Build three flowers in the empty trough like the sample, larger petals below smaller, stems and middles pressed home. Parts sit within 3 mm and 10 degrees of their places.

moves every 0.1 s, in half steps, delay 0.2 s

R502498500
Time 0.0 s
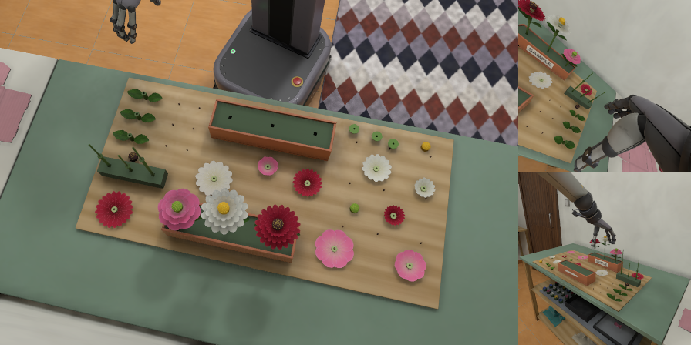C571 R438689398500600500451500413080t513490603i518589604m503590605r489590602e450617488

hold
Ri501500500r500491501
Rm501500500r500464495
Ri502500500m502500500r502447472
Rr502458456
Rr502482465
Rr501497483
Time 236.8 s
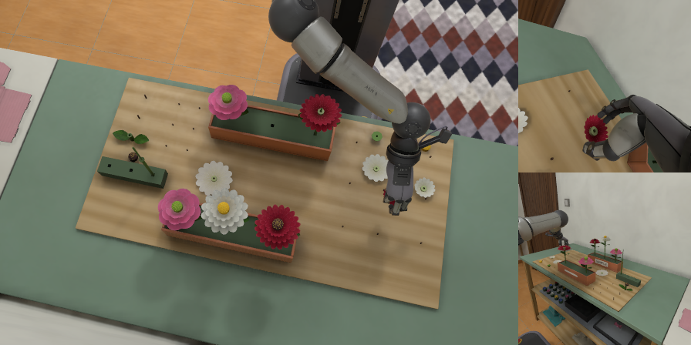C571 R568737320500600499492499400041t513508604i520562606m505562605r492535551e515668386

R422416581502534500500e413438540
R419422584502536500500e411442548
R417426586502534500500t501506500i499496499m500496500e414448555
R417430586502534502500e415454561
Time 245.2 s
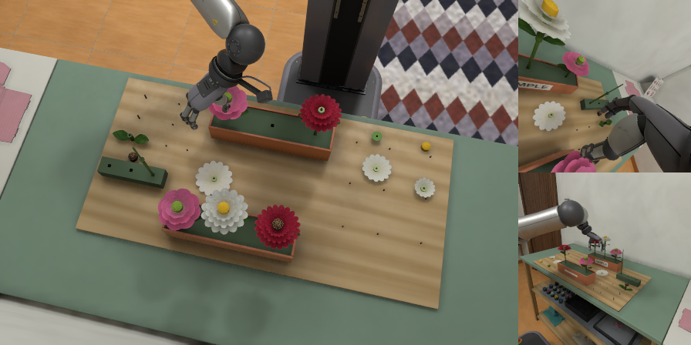C571 R469714356499600501410500456059t513503605i520576605m505575606r492534555e456656434

R389572497500528502500
R389572497500528502500
R391572498500526502500
R391570498500524502500
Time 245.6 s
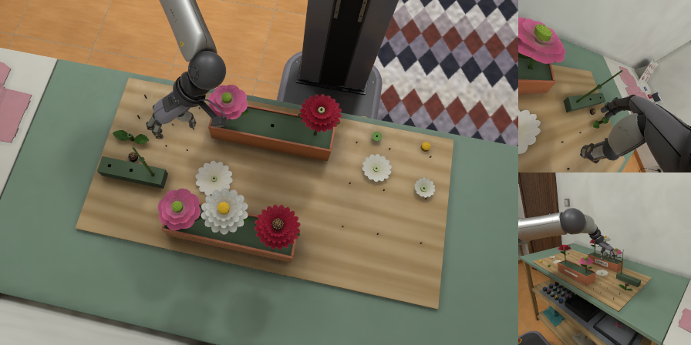C571 R449726355500600501404500473059t513503605i520576605m505575606r492534555e454662434

R394568498500520502500
R405566498498516502500e514550448
R427560500498512500500
R455550502498508500500
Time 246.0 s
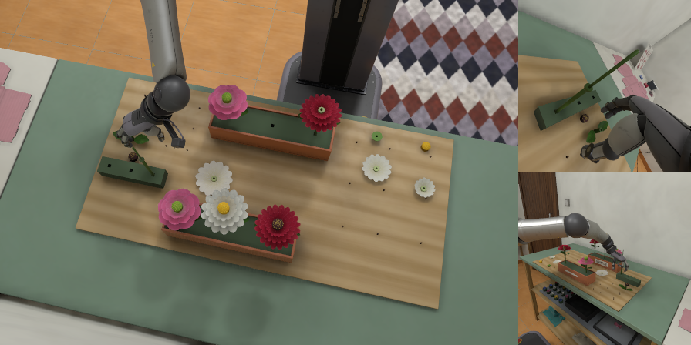C571 R427740354500600501401500490059t513503605i520576605m505575606r492534555e455667428

R481534503
R497520504500502502500
hold
R503504505
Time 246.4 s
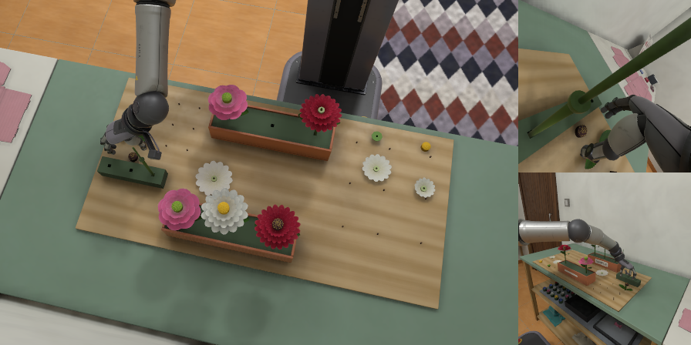C571 R416750353500600501400500496059t513503605i520576605m505575606r492534555e456672424

hold
hold
hold
Rt500503500i500495500m500496500
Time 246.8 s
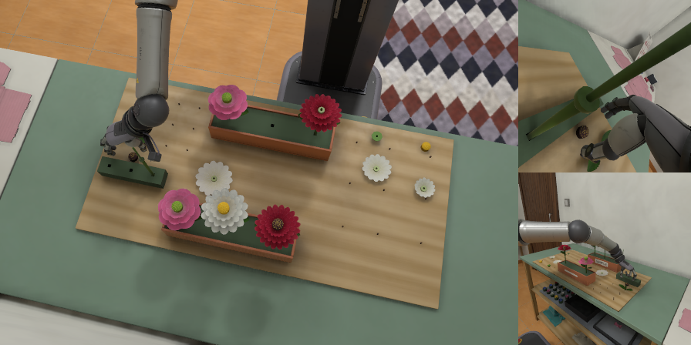C571 R416751353499600501400499496059t513503605i520576605m505575606r492534555e457673423

Rt500511500i500489500m500489500
Rt500504500i500497500m500498499
Ri500498500m500498499
Rt500503500i500496500m500496500
Rm500495500
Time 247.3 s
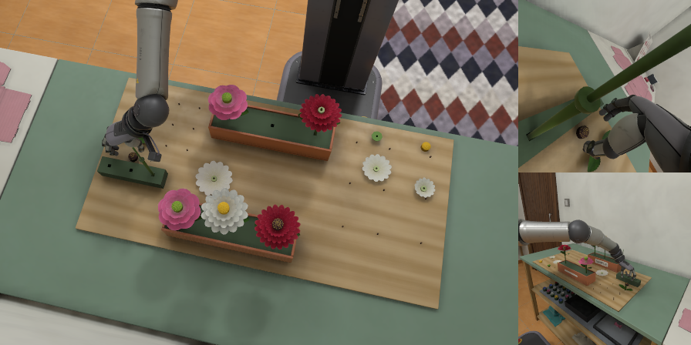C571 R416751353499600501400499496045t513510605i520568605m505568606r492534555e457673423

Rm500496500
Rt500502500
R505500505t500504500i500498500m500498500r500500498
R503510505t500502500i500499500m500499500r500501500
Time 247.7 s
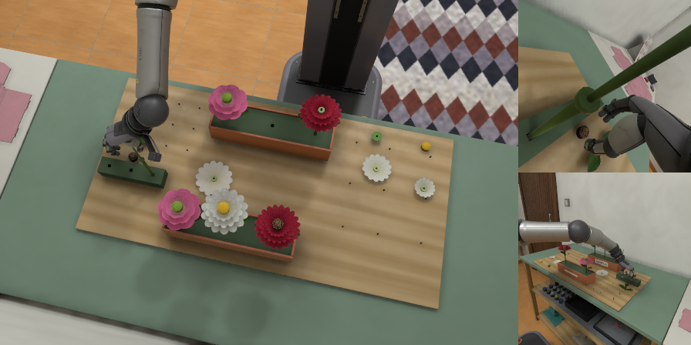C571 R416751353499600501400499496040t513512605i520565605m505565605r492534555e457673423

R503524505m500501500r500500501
R503538505i500501500m500501500
R505546505
R505542505
R505534505
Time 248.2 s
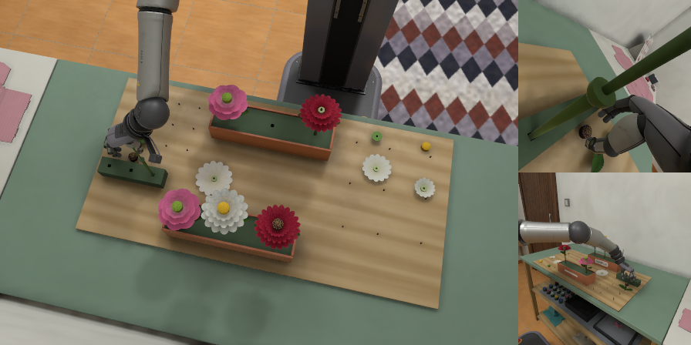C571 R416753353499600501400499496036t513515605i520564605m505564605r492534555e457674422

R505520505
hold
hold
hold
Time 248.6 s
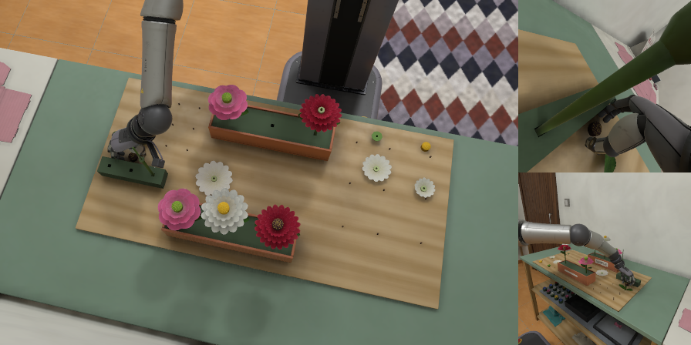C571 R416761353499600501400499496037t513515605i520564605m505564605r492534556e459677419

hold
Rt500506500i500495500m500495500
hold
Ri500495500m500495500
R505500505t500505500i500495500m500495500
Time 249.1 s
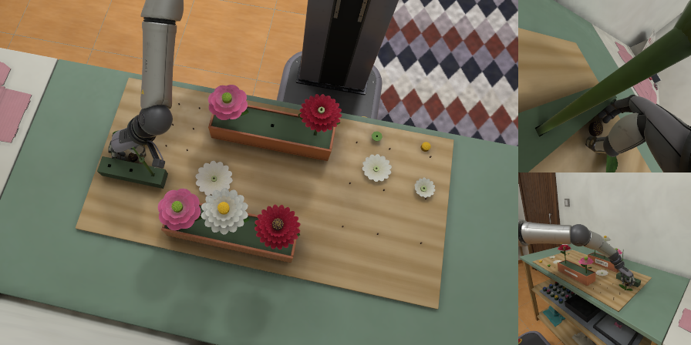C571 R416761353499600500400499496032t513518605i519562605m505562605r492534556e459677419

Rt500505500i501495500m500495500
Rt500505500i501495500m500495500
Rt500505500i500495500m500495500
Rt499500500i500495500m500499500
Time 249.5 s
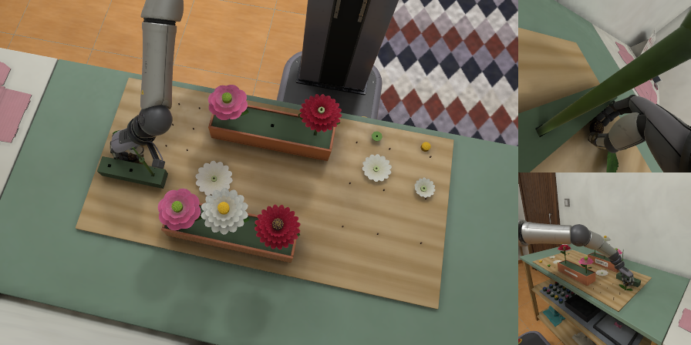C571 R416761353499600500400499496021t513523605i520556605m505556605r492534556e459678419

Rt500504499i500499500m500499500
Rt500509498i499498499m500497499r500500498
Rt501508498i499499499
R505498505i500497499m500496499r500500497
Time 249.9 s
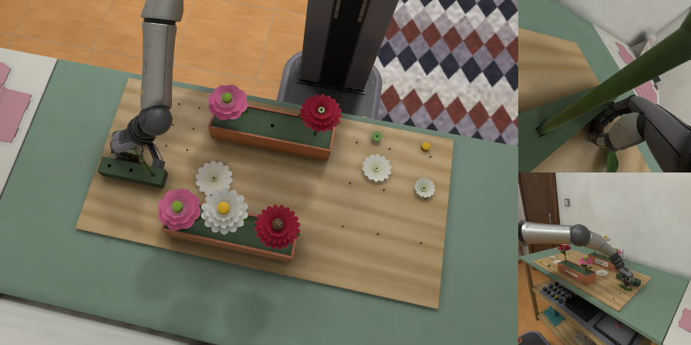C571 R416761353499600500400499496017t513524605i520553606m505554606r492534556e459678419

R505492505
R505482505r500500498
R505468505
R507454505500498500500
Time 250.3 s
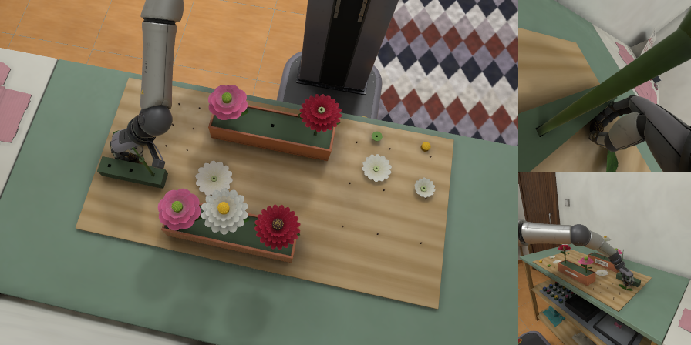C571 R416761353499600501400499496016t513525605i520554605m506554606r492534552e459677419

R513442507500494500500r500501499e491492513
R523432506500492500500e490484519
R537424507500490500500
R554418506500488500500
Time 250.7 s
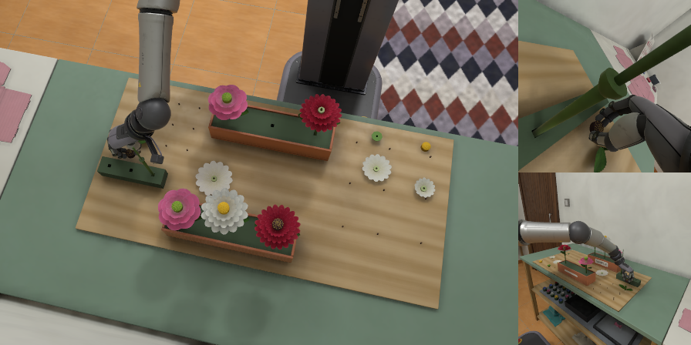C571 R417753353499600500400499494016t513525605i521554605m506554606r492534551e457674422

R574418508500484500500
R592420509500480498500
R608424512500478498500t501508498m499495498r500500499
R620430513502476500500t501509498i499496499e496482522
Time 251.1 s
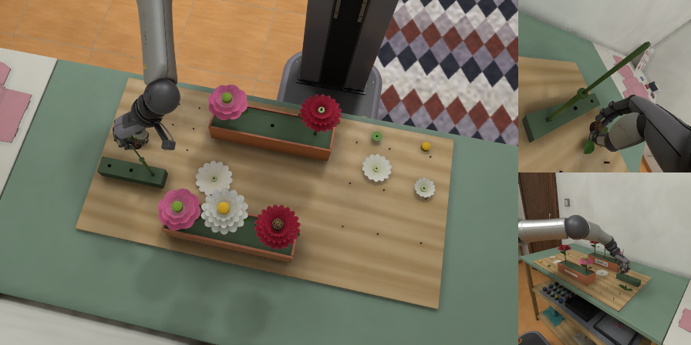C571 R426739353499600500401499486016t513525605i521554605m506554606r492535551e455668429

R628438512502474500500r500501498
R632446511502472500500
R634448511500470498500
R636450512500470498500
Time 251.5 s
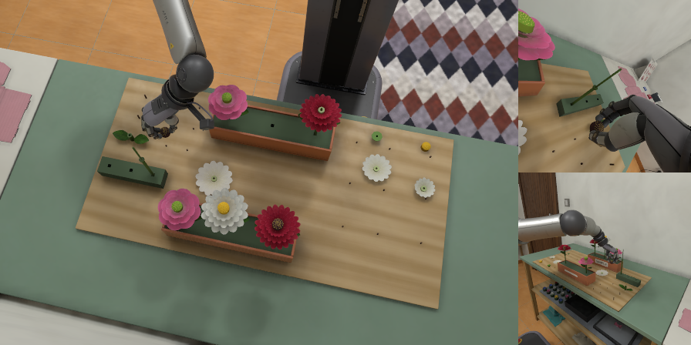C571 R446727355499600500404499472016t513525605i520553605m505554606r492535549e453663435

R636452512500470498500
R636454512500470498500e515478476
R636452512500470500500e518476471
R634452511500470500500
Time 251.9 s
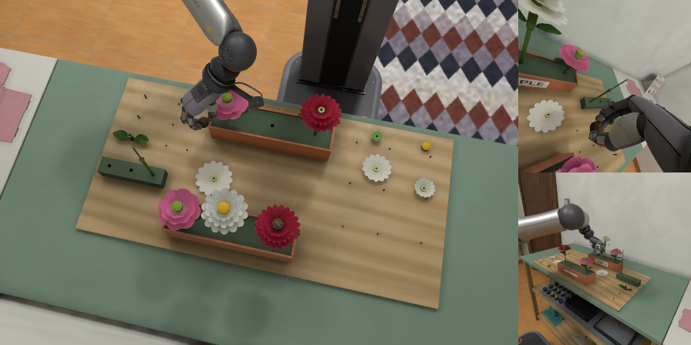C571 R468719357500600500411500455016t513525605i520553605m505554606r492536549e455658434

R634452511500472500500
R636452512500474498500
R636454512500476498500t500508498e541464455
R634452511500476498500t500506498i499497499m500496498e545466454
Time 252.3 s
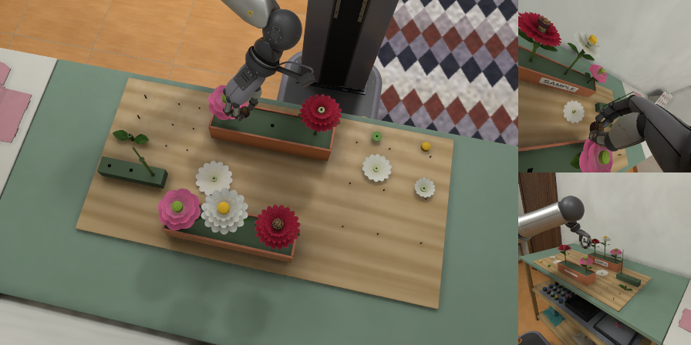C571 R491710359499600500420499440016t513525605i520553605m505554606r492536549e459652428

R626456512502480500500t500507498e547468456
R612460509500484500500e546472462
R596474508500488500500r500499501e541480467
R580488507500490498500t499507498e534488472
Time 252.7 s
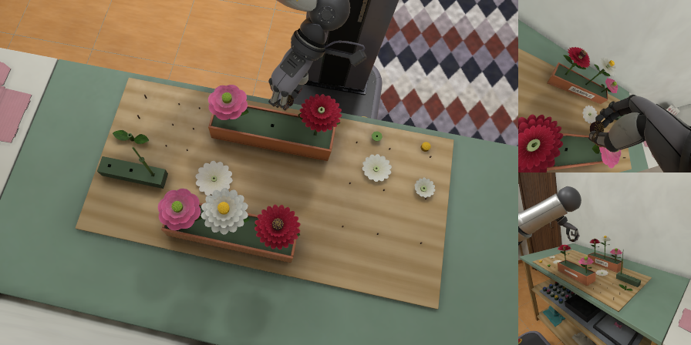C571 R513702361500600500428500430016t513525605i520553605m505554605r492536549e469644420

R558500507e521498477
R532508504
R512510502
R502510500
